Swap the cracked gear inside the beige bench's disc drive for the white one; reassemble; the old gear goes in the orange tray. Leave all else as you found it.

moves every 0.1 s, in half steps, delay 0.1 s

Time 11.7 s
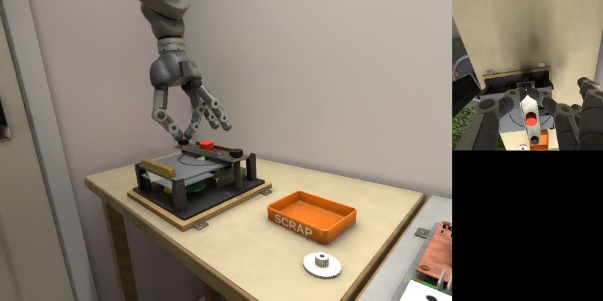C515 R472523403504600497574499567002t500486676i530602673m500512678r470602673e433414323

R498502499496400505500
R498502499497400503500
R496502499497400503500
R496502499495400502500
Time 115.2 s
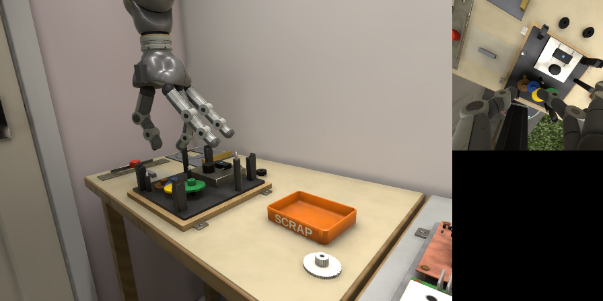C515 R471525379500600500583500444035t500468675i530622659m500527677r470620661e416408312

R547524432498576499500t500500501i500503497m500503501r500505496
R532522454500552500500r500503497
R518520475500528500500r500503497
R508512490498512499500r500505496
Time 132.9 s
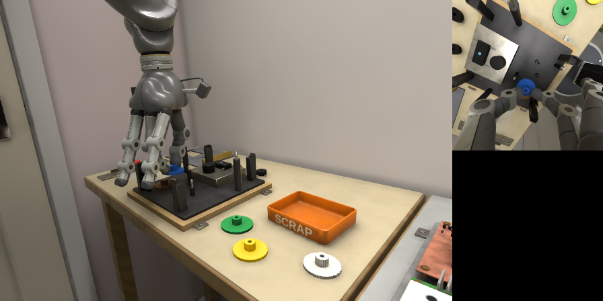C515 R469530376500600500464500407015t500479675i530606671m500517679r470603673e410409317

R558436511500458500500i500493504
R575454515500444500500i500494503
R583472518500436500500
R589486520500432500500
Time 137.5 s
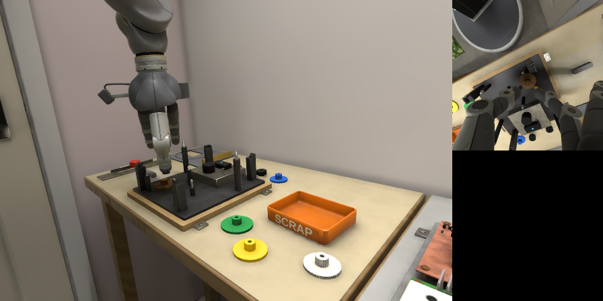C515 R463535380500600500472500596024t500475676i530623658m500523678r470625657e423408310

hold
R500500500500500500500
R502500501
R502502501t500498500m500502500
R502510501
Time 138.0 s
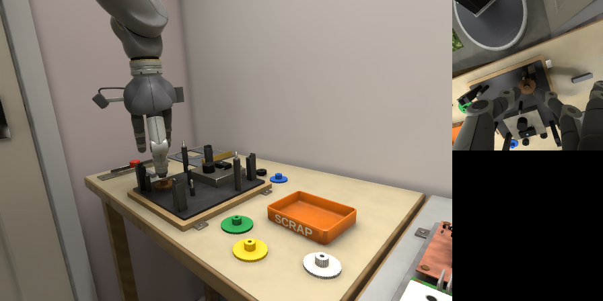C515 R462535380500600500469500595024t500475676i530623658m500523678r470625657e423408311

R502518501
R500524500
R500524500m500501500
R500520500
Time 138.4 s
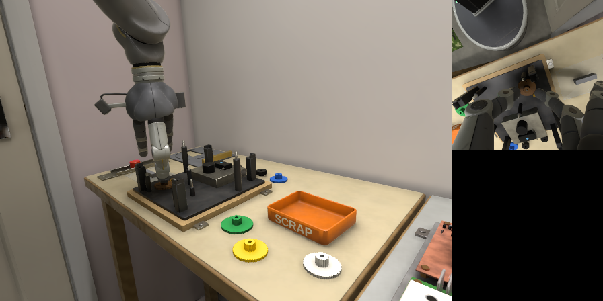C515 R463540380500600499469501595028t500473676i530623658m500524678r470625657e424409313

R500516500
hold
hold
hold
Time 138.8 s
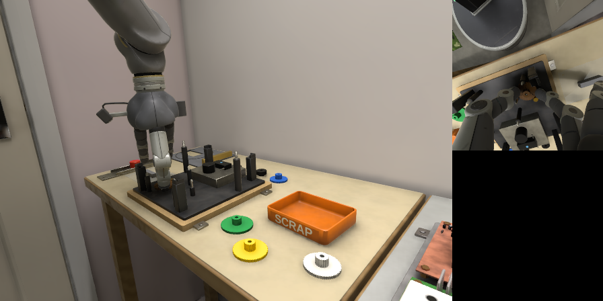C515 R463542380500600500469501595029t500473676i530623658m500525678r470625657e425410314

hold
Rt500505500m500495500
Rt500506500m500494500
hold
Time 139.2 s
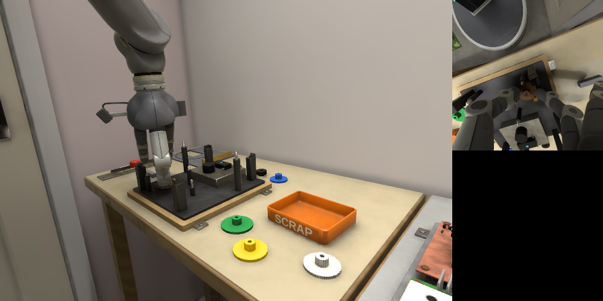C515 R463542380500600500469500595026t500474676i530623658m500523678r470625657e425410314

Rt500506500m500494500
Rt500506500m500498500
Rt500501499m500498499
Rt500505498i500500499m500492497r500498502
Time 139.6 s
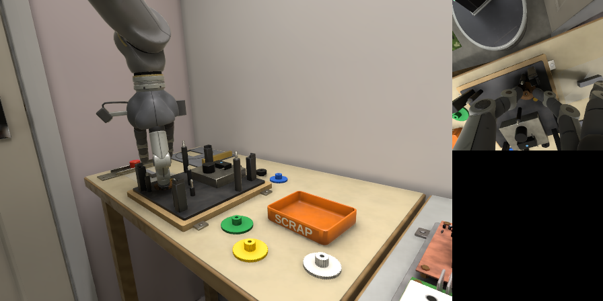C515 R463542380500600500469500595018t500479677i530623658m500521679r470625657e425409314

Rt500508496i500497503m500486494r500493506
Rt500511496i500493506m500481493
R500498500i500492506r500492506
R500492500i500491507r500492506
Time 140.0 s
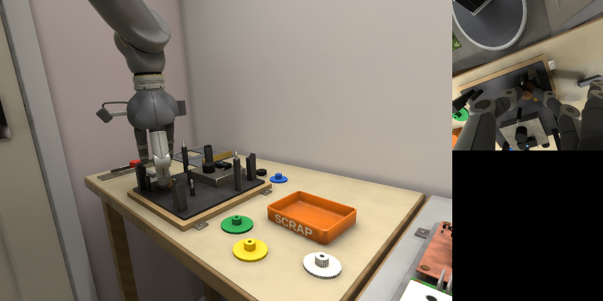C515 R463542380500600500469500595018t500479676i530617664m500520679r470618662e425409314

R500474500i500493505r500492506
R501456498i500493505r500492505
R506436496i500496503r500492505
R516422491500502500500i500496502r500492505
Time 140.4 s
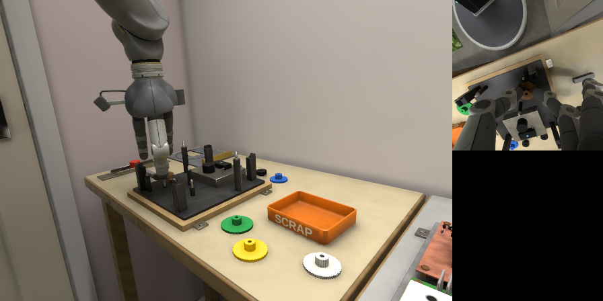C515 R463533379500600500469500595018t500479676i530609670m500520679r470608669e422408309

R537420482500506500500i500499500r500492505
R553430471499508502500r500492505
R574452461499508502500r500493504
R588472452500510500500
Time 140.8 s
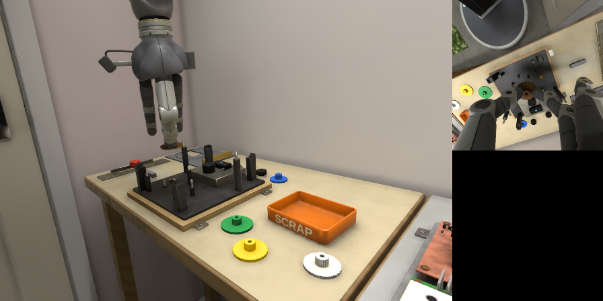C515 R474517373500600500474500596018t500479676i530602674m500520679r470599675e420406302

R594492447500512500500
R596506448498512499500
R596516448498512499500
R594520447500512500500
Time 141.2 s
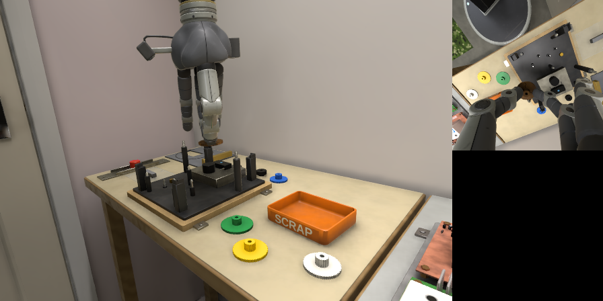C515 R495518361499600500483500598018t500479676i530602674m500520679r470597676e427407304

R592522447501510498500
R592526447499510497500
R591534450499510497500e551520530
R588542454501510498500
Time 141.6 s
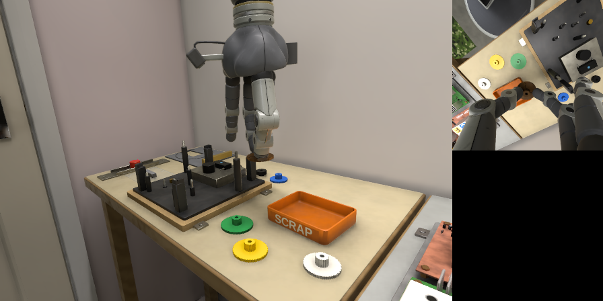C515 R516524350500600500490500600018t500479676i530602674m500520679r470597676e438411309

R575554459501510498500
R559560466500508500500
R535550481
R514536492
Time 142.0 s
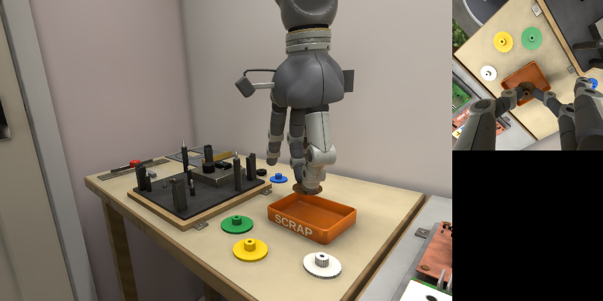C515 R529536342499600500496500600018t500479676i530602674m500520679r470597676e449417314

R500518500
hold
R500500500501502498500
hold
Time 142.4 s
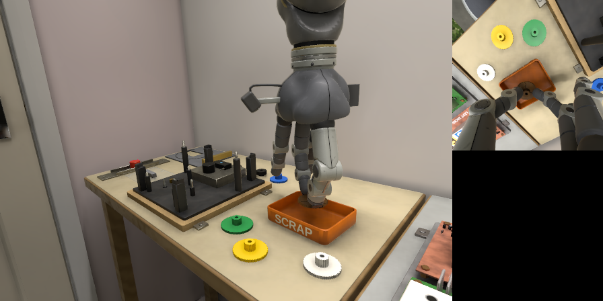C515 R530538342500600500497500600018t500479676i530602674m500520679r470597676e450418314

hold
R501510498
R501520498500498500500
R501526498
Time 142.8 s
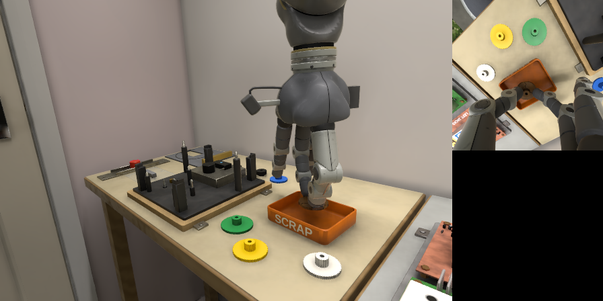C515 R530540342500600500496500600018t500479676i530602674m500520679r470597676e451418314

R498528499
R498524499
R500520500
hold
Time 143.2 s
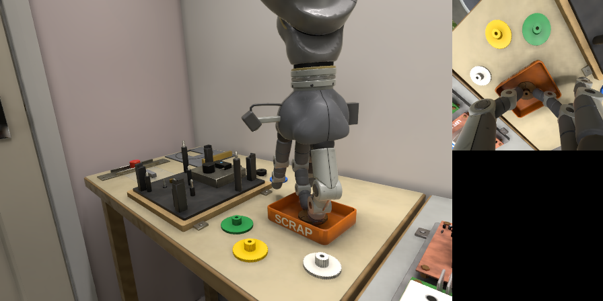C515 R530546342500600500496500600018t500479676i530602674m500520679r470597676e453420316

R500504500
hold
hold
Rt500510496i500508495m500484493r500502499
Rt500504498m500492496r500513492
